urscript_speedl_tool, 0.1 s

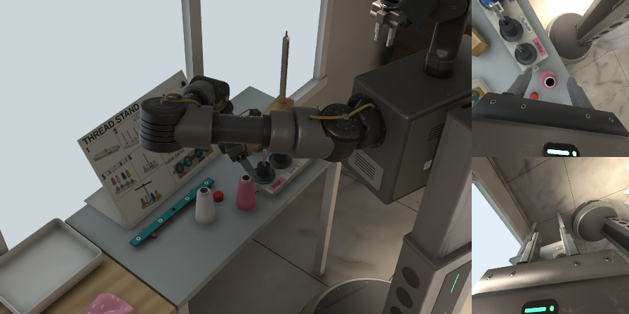R 489 1055 1721, 0 100 0, 65 0 -76, 38. L 36 1140 1217, 43 90 7, 13 1 -99, 69. Camera 1309, 0 68 74, 100 0 0

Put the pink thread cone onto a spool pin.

speedl(in_tool([0.000, 0.000, 0.000, 0.00, 0.00, 0.00]), a=5) # right
rq_move(166) # right
speedl(in_tool([-0.034, 0.013, 0.046, -0.05, -0.01, 0.06]), a=5) # left
rq_move(94) # left
